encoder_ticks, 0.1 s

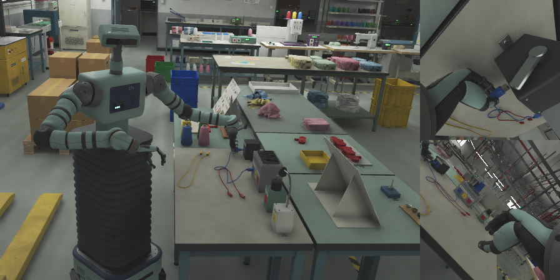R joints 37 64 -37 113 82 -36 4, 502 -167 200, 30 30 -91, 58 70 42, 25, tips 12 21 104, 18 59 105, 4 58 105. L joints 4 46 26 59 121 -98 129, 403 543 50, 76 -65 -6, 12 6 99, 8, tips 12 -30 104, 18 -50 105, 4 -51 105. Torso joints 294. Base. Camera 1677 -1292 914, -59 73 -34, 77 64 5
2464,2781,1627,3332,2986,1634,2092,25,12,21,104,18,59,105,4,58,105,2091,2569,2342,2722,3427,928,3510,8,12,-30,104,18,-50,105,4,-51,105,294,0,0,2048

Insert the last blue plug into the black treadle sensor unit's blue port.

2463,2782,1627,3333,2986,1634,2093,25,13,20,104,18,59,105,4,59,105,2102,2578,2334,2709,3427,922,3519,0,13,-39,101,17,-43,103,4,-49,104,294,0,0,2048
